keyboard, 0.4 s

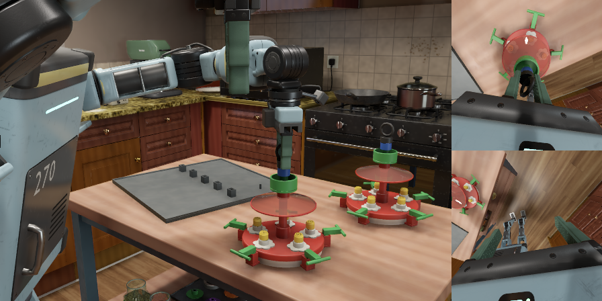R 11 49 530, 0 100 0, 2 0 -100, 110. L 119 265 918, -1 100 -1, 11 -1 -99, 26. Base. Camera 473, 0 25 97, 100 2 0

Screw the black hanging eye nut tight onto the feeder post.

L> a1 e10 x26
